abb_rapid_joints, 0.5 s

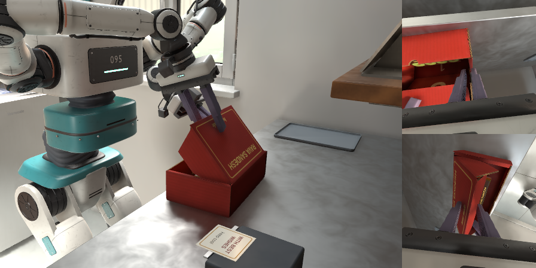R joints 122 38 -109 103 -69 60 -36, 509 -75 164, 27 36 -89, -95 -5 -31, 40. L joints 125 8 -125 131 -131 82 137, 482 59 103, 85 5 -53, -6 100 -1, 14. Torso joints 300. Base. Camera 880 -791 404, -46 83 -30, 87 49 3
T_ROB_R: MoveAbsJ [121.7,38.1,-108.9,102.5,-69.3,60.0,-35.5], vmax, fine, tool0;
T_ROB_R: g_MoveTo 40.3;
T_ROB_L: MoveAbsJ [124.6,7.7,-125.0,130.8,-130.9,81.9,136.5], vmax, fine, tool0;
T_ROB_L: g_MoveTo 13.5;
Set_torso [299.9];
Set_base [0.0,0.0,0.0];

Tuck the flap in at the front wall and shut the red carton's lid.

T_ROB_R: MoveAbsJ [123.7,41.6,-112.8,113.8,-82.1,52.1,-25.9], vmax, fine, tool0;
T_ROB_R: g_MoveTo 40.0;
T_ROB_L: MoveAbsJ [130.9,20.6,-122.4,136.4,-118.1,73.1,124.4], vmax, fine, tool0;
